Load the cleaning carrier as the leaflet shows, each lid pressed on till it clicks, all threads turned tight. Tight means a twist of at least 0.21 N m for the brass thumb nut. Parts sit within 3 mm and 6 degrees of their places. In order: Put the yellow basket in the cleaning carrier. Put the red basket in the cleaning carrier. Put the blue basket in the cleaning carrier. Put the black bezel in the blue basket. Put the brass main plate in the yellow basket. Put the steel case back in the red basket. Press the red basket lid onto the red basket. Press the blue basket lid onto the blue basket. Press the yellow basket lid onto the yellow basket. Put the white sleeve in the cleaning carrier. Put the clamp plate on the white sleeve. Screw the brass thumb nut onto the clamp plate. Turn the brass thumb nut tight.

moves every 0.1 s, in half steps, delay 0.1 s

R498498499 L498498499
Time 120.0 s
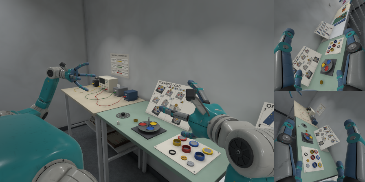C515 R534543356481507598598510519126t500427623i572500623m500572623r428500623e531610298 L429542475596508472472494404126t500573623i573500623m500427623r427500623e344601490

E503510
E509535
E517564
E521583
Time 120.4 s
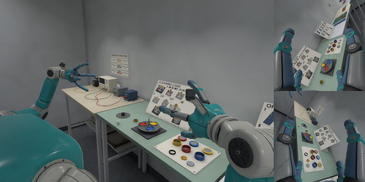C515 R534543356481507598598510519126t500427623i572500623m500572623r428500623e531610298 L429542475596508472472494404126t500573623i573500623m500427623r427500623e344601490

E520579
E514555
hold
hold
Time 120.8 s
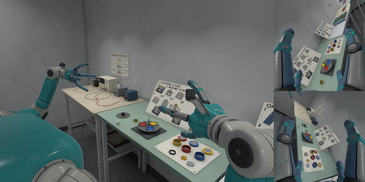C515 R534543356481507598598510519126t500427623i572500623m500572623r428500623e531610298 L429542475596508472472494404126t500573623i573500623m500427623r427500623e343601490

hold
hold
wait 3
R499492499 L499492499
R499484499e500488500 L499482499e493484499
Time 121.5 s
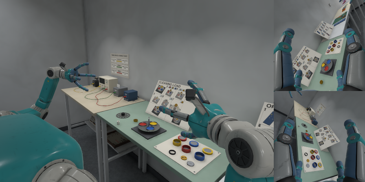C515 R534543356481507598598510519126t500427623i572500623m500572623r428500623e531610298 L429542475596508472472494404126t500573623i573500623m500427623r427500623e344601490

R499474499e499478501 L500474497e490472496
R498466496e497470503 L497466497e490466496
R498458496e497464500 L497458497e493458496
R499450499e499454499 L499450499e493450496
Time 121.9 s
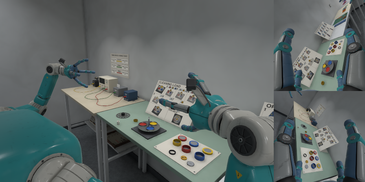C515 R534535356481507598598510519126t500427623i572500623m500572623r428500623e531602298 L429534475596508472472494404126t500573623i573500623m500427623r427500623e342593489

R499444499e501448499 L499444499e494444497
R499448499e501452499 L499448499e496448499
R500458500e499462499 L500458500e497458497
R500460500e497464500 L500460500e497462497
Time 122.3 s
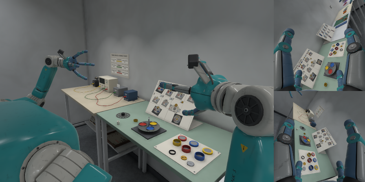C515 R533525356481508598598510519126t500427623i572500623m500572623r428500623e531591298 L429524475596508472472494404126t500573623i573500623m500427623r427500623e341581489

R499458499e497462500 L499458499e497460497
R499456499e499460499 L499456499e497458497
R500458500e499462499 L499458499e497460497
R500460500e497464500 L500460500e494462497
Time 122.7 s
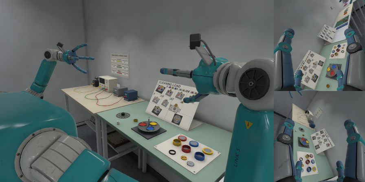C515 R533517356481507598598510519126t500427623i572500623m500572623r428500623e531584298 L429516475596508472472494404126t500573623i573500623m500427623r427500623e340574488

R499458499e497462500 L500460500e494460497
R499456499e499460499 L499456499e496458499
R499458499e499462499 L499458499e497460497
R500458497e497462500 L500458500e497460497
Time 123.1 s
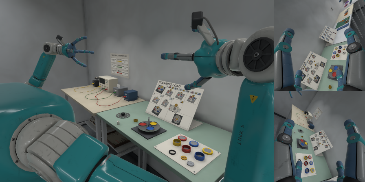C515 R534507356481507598598510519126t500427623i572500623m500572623r428500623e530573297 L429506475596508472472494404126t500573623i573500623m500427623r427500623e339563488

R499454499e500458500 L500454500e497456497
R500454500e500458500 L499454499e497456500
R500458500e500462500 L499458499e497460500
R499464499e499466499 L499464499e497464497
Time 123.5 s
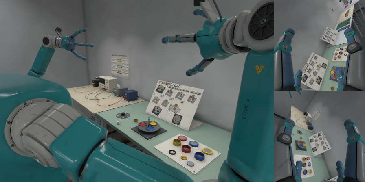C515 R534498356481508598598510519126t500427623i572500623m500572623r428500623e530566297 L429498475596508472472494404126t500573623i573500623m500427623r427500623e339555488

R499462499e497466500 L500462497e497464497
R499456499e500460500 L500456497e497458500
R499460499e500464500 L499460499e497462500
R499464499e499466499 L499464499e496464499
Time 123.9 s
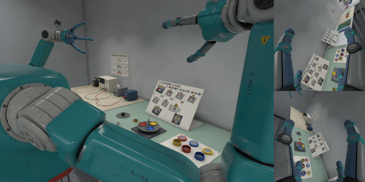C515 R534489356481507598598510519126t500427623i572500623m500572623r428500623e530556297 L429488475596508472472494404126t500573623i573500623m500427623r427500623e338544487

R500464500e497468500 L499464499e496464499
R499468499e496472502 L499468499e494468497
R499478499e494480500 L499478499e494476497
R499488499 L500488500e496488499
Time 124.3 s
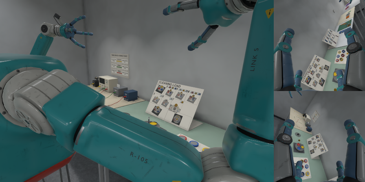C515 R534483356481508598598510519126t500427623i572500623m500572623r428500623e529549297 L429482475596508472472494404126t500573623i573500623m500427623r427500623e337537487

hold
hold
L499494499
hold
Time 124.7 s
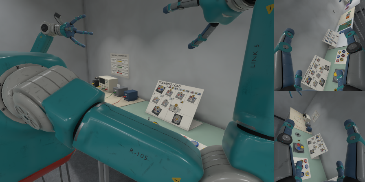C515 R534483356481508598598510519126t500427623i572500623m500572623r428500623e529549297 L429482475596508472472494404126t500573623i573500623m500427623r427500623e337537487

hold
B503500504
B510500516
B520501533
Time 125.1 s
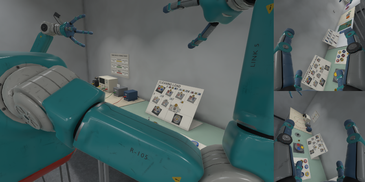C515 R535482359479507598598509520126t500427623i572500623m500572623r428500623e532549301 L428482476596508473474495404126t500573623i573500623m500427623r427500623e336537488

R503498508 L500500506 B528501548
L500502508 B535501559
L499498501 B540503567
R500498500 B543505570
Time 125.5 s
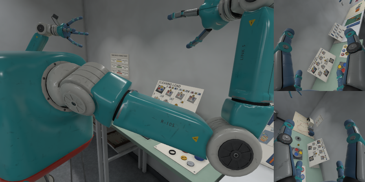C515 R541482389466507594594510534126t500427623i572500623m500572623r428500623e544549324 L419482490599508487487494401126t500573623i573500623m500427623r427500623e329537488

B542505563
B539506554
R500498496 B533508539
B525510519
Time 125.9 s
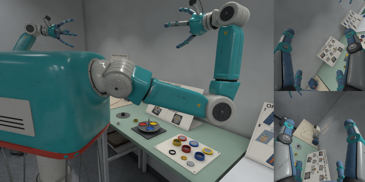C515 R543483436445508583583510554126t500427623i572500623m500572623r428500623e560549374 L401482505599508510510494401126t500573623i573500623m500427623r427500623e313537482

R499496492 L500496496 B516511502
R499496487 L501496491 B508512486
B507513478
B513511475
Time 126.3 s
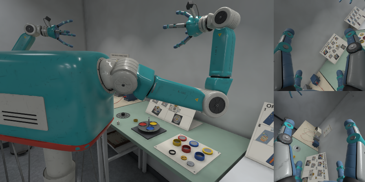C515 R544483443443507582582509557126t500427623i572500623m500572623r428500623e563549388 L400482510599508513513495401126t500573623i573500623m500427623r427500623e311537484

R500498504 L500498506 B520511459
B526510437
R504500500 B532508420
L502496495 B537506409
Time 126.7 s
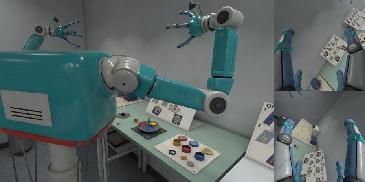C515 R549483444449508585586510551126t500427623i572500623m500572623r428500623e565549388 L410482520600508506506494400126t500573623i573500623m500427623r427500623e317537496

L502498499 B541502403
R502498503 B543500397
B545498396
B545496403
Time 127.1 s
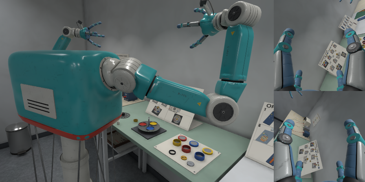C515 R560483430469508595595510531126t500427623i572500623m500572623r428500623e564549374 L442482536598508484484494401126t500573623i573500623m500427623r427500623e344537531

B543493418
B539491433
B534490451
R498498499 L495496496 B527488473
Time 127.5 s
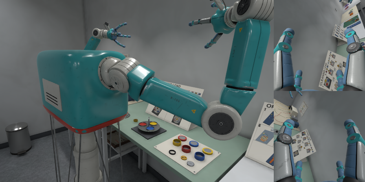C515 R567483410495507600599510504126t500427623i572500623m500572623r428500623e555549354 L482482543590508458458494409126t500573623i573500623m500427623r427500623e387537566

B520486491
R496496500 L491496499 B512485504
R497496498
hold
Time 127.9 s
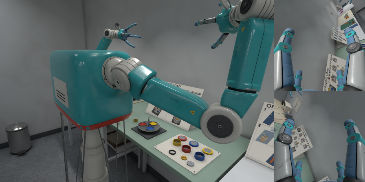C515 R572483409500508600600510499126t500427623i572500623m500572623r428500623e555549352 L493482547588508453454494412126t500573623i573500623m500427623r427500623e404537576

hold
hold
hold
hold
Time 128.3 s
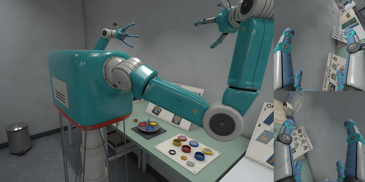C515 R572483410500507600600510500126t500427623i572500623m500572623r428500623e556549353 L491482546588508454454494411126t500573623i573500623m500427623r427500623e403537576

hold
hold
hold
hold
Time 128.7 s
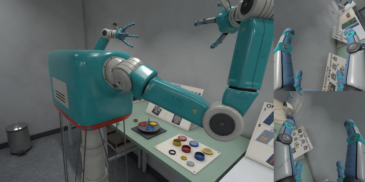C515 R571483410500507600600510500126t500427623i572500623m500572623r428500623e556549353 L491482546588508454454494411126t500573623i573500623m500427623r427500623e403537575

R497510505491502499500t500506500i494500500m500494500r506500500 B500500500
R495524511481504497500t500512500i488500500m500488500r512500500
R494538517474504496500t500511500i489500500m500489500r511500500
R493546522468506494500t500509499i490500499m500490499r510500499
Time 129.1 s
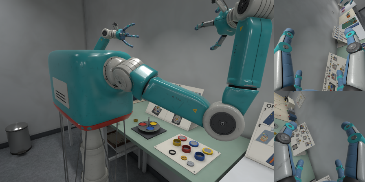C515 R571487412501517599600508497115t500436624i564500624m500564624r436500624e556548351 L491482546588508454454494411126t500573623i573500623m500427623r427500623e403537576

R491550525464506494500t500506500i490500500m500490500r510500500
R490554527464506494500t500506500i489500500m500489500r511500500
R493556526464508494500t500505500i488500500m500488500r512500500
R493558526464508494500t500506500i489500500m500489500r511500500
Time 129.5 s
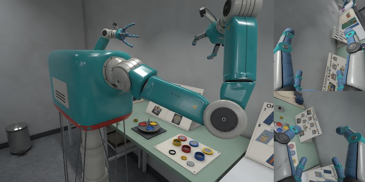C515 R570500417507542590600502491094t500444623i552500623m500552623r448500623e554545347 L491482546588508454454494411126t500573623i573500623m500427623r427500623e403537575

R490560527464508494500t500507500i489500500m500489500r511500500
R491562530464508494500t500508500i489500500m500489500r511500500
R490564531464508494500t500509500i495500500m500495500r505500500
R491568532464508494500t500509500i495500500m500495500r505500500
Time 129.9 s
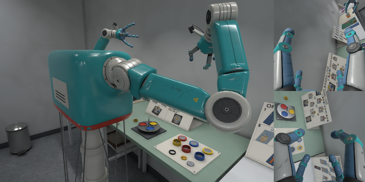C515 R568516424516568572599492485071t500454623i539500623m500539623r461500623e553538343 L491482546588508454454494411126t500573623i573500623m500427623r427500623e403537575

R490572534464506494500t500510500
R489574536463504498500t500508498i484500496m500484496r516500496
R489574536466504502500t500502500i499500500m500499500r501500500
R490576534466504505500t500501500e523450527
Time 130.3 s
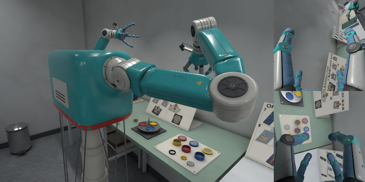C515 R566532430520583552598486484054t500464622i531500622m500531622r469500622e553530342 L491482546589508454454494411126t500573623i573500623m500427623r427500623e403537575

R492582535466504505500e539478551
R491588537468504506500e546512574
R489592540472504503500
R489596540476504501500
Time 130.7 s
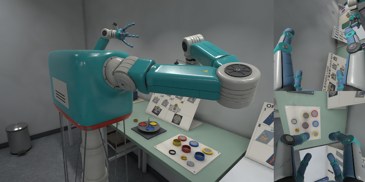C515 R564551438519594529598485484059t500464623i536500623m500536623r464500623e561525353 L491482546589508454455494411126t500573623i573500623m500427623r427500623e403537575

R488598537483504501500
R489598536488504500500
R489598536497502498500
R489598536503502495500
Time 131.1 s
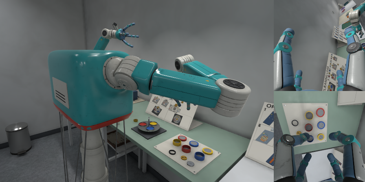C515 R562577448520597517597483484059t500464623i536500623m500536623r464500623e566541369 L491482546589508454454494411126t500573623i573500623m500427623r427500623e403537575

R489598533505502496500
R490598531504502500500
R492596531495502511500
R495592527485500519500e487554544
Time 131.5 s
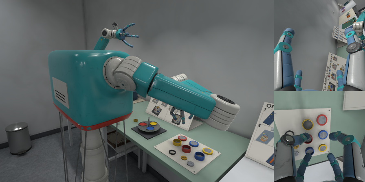C515 R560597454520596518597483482059t500464623i536500623m500536623r464500623e564551373 L491482546589508454454494411126t500573623i573500623m500427623r427500623e403537575

R495578523481500523500
R495566516479502525500
R499550509484502518500
R498538503491500511500
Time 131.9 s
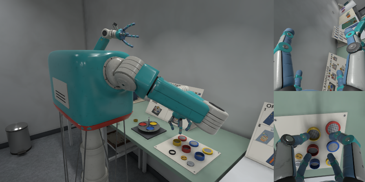C515 R559614458503600503598498482059t500464623i536500623m500536623r464500623e562560383 L491482546589508454454494411126t500573623i573500623m500427623r427500623e403537575

R499522502
hold
R498498499500500500500
hold
hold
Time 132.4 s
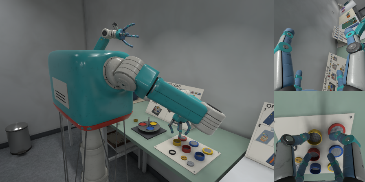C515 R559618458500600500598500483059t500464623i536500623m500536623r464500623e561563386 L491482546589508454454494411126t500573623i573500623m500427623r427500623e403537575

hold
R498494499
hold
hold
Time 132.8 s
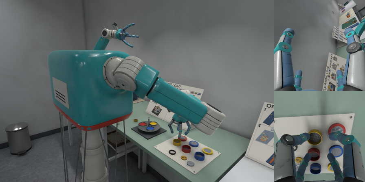C515 R559618458500600500598500483059t500464623i536500623m500536623r464500623e561562386 L491482546588508454454494411126t500573623i573500623m500427623r427500623e403537575

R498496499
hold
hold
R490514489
